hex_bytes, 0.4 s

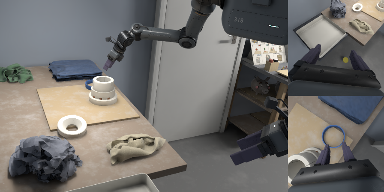R -161 586 1636, -46 87 16, 35 1 94, 40. L 295 437 648, -70 67 25, 45 14 88, 94. Base. Camera 735, 4 42 91, 100 -9 0

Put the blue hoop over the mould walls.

7B0999B48696826A4C92B800800800800800800000800800800
